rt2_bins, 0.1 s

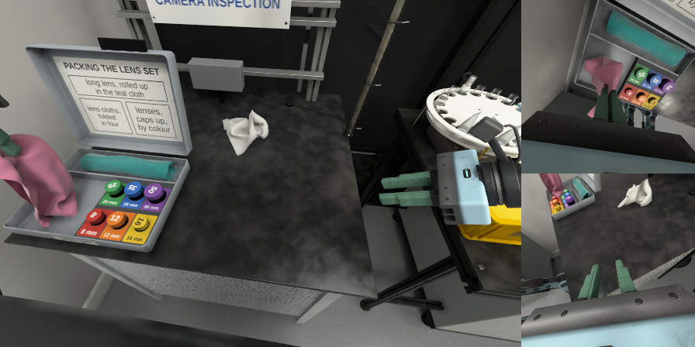R 464 -189 142, 24 75 -62, 95 -30 0, 28. L 421 499 198, 0 -1 -100, 18 -98 1, 4. Base. Head 8 50. Camera 205 11 464, 64 9 -77, 14 -99 0

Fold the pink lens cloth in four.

0 128 128 128 128 128 128 189 128 134 136 129 128 131 255 128 128 128 128 128
